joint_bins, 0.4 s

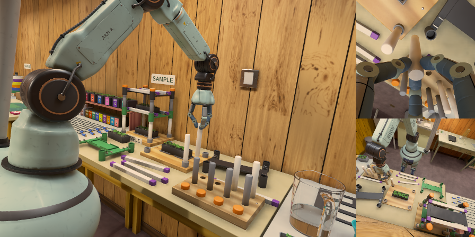R joints 9 26 92 1 55 65, 508 -85 205, 0 0 -100, 26 -97 0, 14, tips 0 -14 145, 13 7 145, -14 7 145. Torso joints 270. Base. Camera -255 -554 401, 78 60 -19, 62 -78 8

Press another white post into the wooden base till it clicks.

94 146 93 123 145 164 31 128 128 128 128 128 128 128 128 128 128 128 128 128
